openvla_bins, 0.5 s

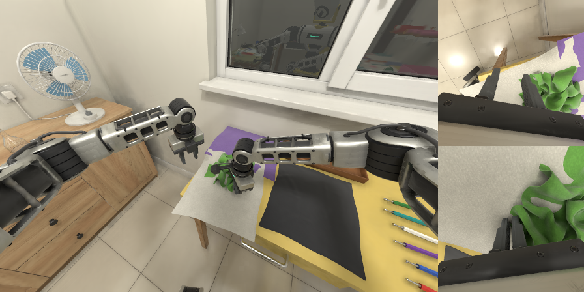R 68 167 560, -3 73 69, -30 -66 69, 6. L -114 47 566, -4 69 72, 84 -36 40, 40. Base. Head 5 42. Camera 1291, 0 -74 -67

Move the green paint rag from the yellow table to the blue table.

128 117 117 120 129 126 3 128 128 128 128 128 128 93 128 128 128 128 128
